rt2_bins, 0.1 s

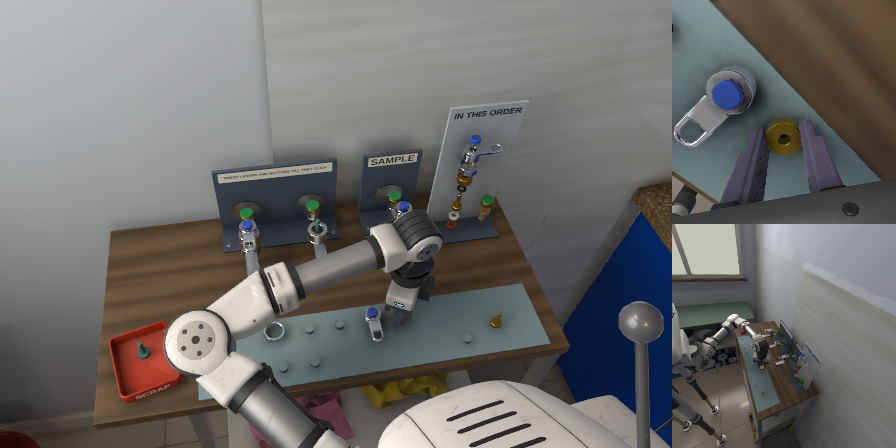R 586 -162 23, 0 -1 -100, 77 -64 1, 27. Base. Camera 115 164 924, 60 -24 -76, -34 -94 3

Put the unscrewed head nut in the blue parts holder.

0 128 128 128 128 128 128 157 128 128 128
